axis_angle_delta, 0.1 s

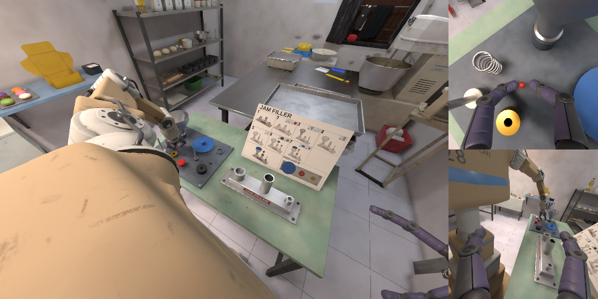R 348 -71 1096, -50 85 -14, 84 52 16, 126, tips 0 -74 146, 0 74 147. L 209 734 806, 14 45 -88, 96 -27 1, 18, tips 0 18 146, 0 -16 146. Base. Head 54 47. Camera 65 65 1438, 41 55 -73, 80 -59 0

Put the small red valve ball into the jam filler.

right position: 0.0 0.0 0.0; rotation: 0.28 -0.91 -0.32 0.1
left position: -0.3 0.0 -0.3; rotation: -0.11 0.99 -0.08 0.6; gripper: 1.0; thumb: 0.0 -0.4 0.0; index: 0.0 0.4 0.0
base: 0.0 0.0 0.0
